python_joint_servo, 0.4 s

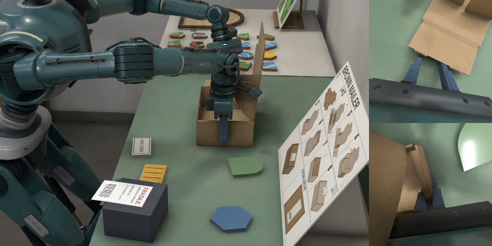R joints 104 19 -116 79 106 -73 54, 530 -96 36, 2 -2 -100, 1 -100 2, 9. L joints 73 62 -77 86 104 -66 -58, 534 298 28, 21 -46 -86, -96 -27 -9, 39. Torso joints 337. Base. Camera 564 -1488 814, -9 88 -47, 100 9 -1
right.servo_j([1.814, 0.340, -2.016, 1.378, 1.854, -1.271, 0.940])
right.gripper.move(0.009)
left.servo_j([1.278, 1.081, -1.336, 1.500, 1.819, -1.152, -1.007])
left.gripper.move(0.039)
torso.move(0.337)
base.move(0.000, 0.000, 0.000)

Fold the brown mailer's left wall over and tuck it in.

right.servo_j([1.802, 0.324, -2.026, 1.361, 1.855, -1.280, 0.945])
right.gripper.move(0.000)
left.servo_j([1.222, 1.034, -1.282, 1.301, 2.193, -1.227, -1.060])
left.gripper.move(0.040)
